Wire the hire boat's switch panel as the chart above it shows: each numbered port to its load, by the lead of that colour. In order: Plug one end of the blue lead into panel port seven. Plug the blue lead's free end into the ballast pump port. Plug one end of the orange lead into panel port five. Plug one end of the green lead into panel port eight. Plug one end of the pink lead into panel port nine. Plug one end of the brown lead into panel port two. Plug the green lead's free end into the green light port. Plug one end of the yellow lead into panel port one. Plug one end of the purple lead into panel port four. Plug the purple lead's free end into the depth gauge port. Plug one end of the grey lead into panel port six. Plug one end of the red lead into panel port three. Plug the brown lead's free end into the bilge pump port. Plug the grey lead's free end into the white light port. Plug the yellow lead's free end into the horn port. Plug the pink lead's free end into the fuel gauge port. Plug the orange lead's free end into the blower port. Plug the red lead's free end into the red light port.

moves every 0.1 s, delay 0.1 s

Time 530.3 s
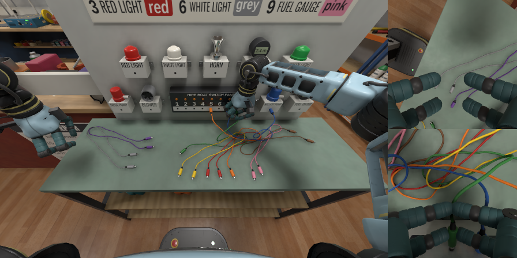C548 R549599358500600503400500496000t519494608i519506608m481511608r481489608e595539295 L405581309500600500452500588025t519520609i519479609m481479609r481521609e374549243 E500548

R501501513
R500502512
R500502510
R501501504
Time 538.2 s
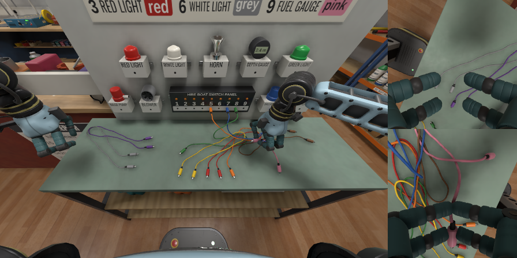C548 R563597324498600499521499402000t519494609i519506609m481511608r481489608e619542272 L405581309500600500452500588025t519520609i519479609m481479609r481521609e374548244 E500548

R495492523501567500500
R493492524501567500500
R492493526501566500500e485491518
R492498529501561500500
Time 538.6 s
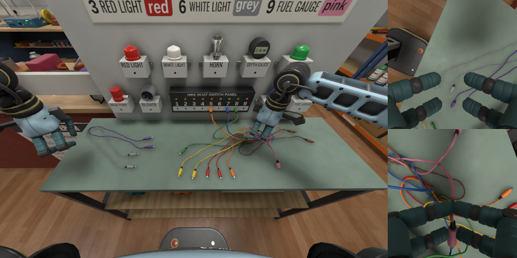C548 R562594332498600501445500416000t519494609i519507609m481511609r481489608e615541277 L405581309500600500452500588025t519520609i519479609m481479609r481521609e374548244 E500548

R492504532501555500500m500488491
R493512534501545500500
R495516535501535500500
R497513529501522500500
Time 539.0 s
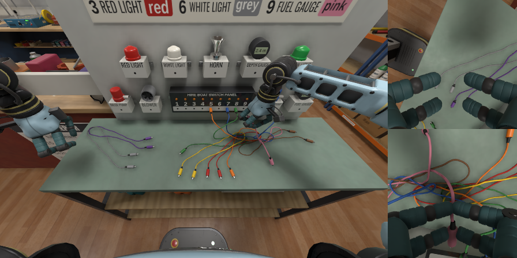C548 R560594343499600502404500472000t519494609i519507609m481511609r481489608e609539284 L405581309500600500452500588025t519520609i519479609m481479609r481521609e374549244 E500548

R498508521501512500500
R500503511
hold
R501500501
